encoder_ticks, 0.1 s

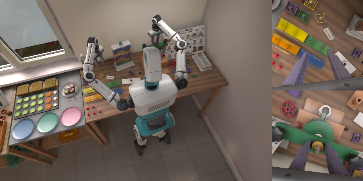R joints 117 27 -96 50 -75 110 -162, 568 -262 316, 0 0 -100, -11 99 0, 40. L joints 124 35 -107 62 113 -106 -119, 538 293 308, 0 0 -100, 56 -83 0, 53. Torso joints 388. Base. Camera -533 294 1391, 52 -15 -84, -36 -93 -5
3385,2350,955,2614,1195,3303,207,40,3457,2446,835,2757,3329,844,689,53,388,0,0,2048

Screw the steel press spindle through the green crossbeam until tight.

3384,2350,956,2613,1195,3303,198,24,3457,2447,835,2757,3329,844,689,53,388,0,0,2048
